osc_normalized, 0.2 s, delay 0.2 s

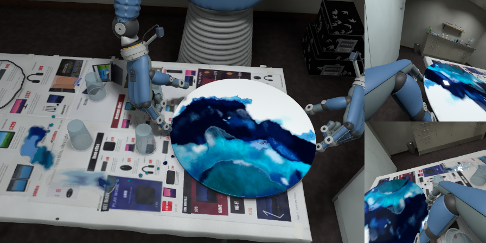R 771 -171 797, -9 66 -74, 87 -31 -38, 103, tips 26 -18 196, 30 152 201, 10 70 120, -19 65 107. L 797 315 741, 8 -74 -67, -99 -11 1, 96, tips 27 11 196, 29 -150 202, 10 -70 120, -18 -64 107. Camera 1471 -96 1651, -60 -4 -80, -7 100 1

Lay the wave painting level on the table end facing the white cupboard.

[-0.003, -0.025, 0.003, 0.000, 0.000, -0.001, -0.34, 0.000, 0.000, 0.000, -0.007, 0.024, -0.009, 0.000, 0.000, 0.000, 0.000, 0.000, 0.000, -0.002, 0.003, -0.040, 0.000, 0.000, -0.001, -0.25, -0.005, 0.014, -0.004, -0.004, -0.023, -0.003, 0.000, 0.000, 0.000, 0.000, 0.000, 0.000]
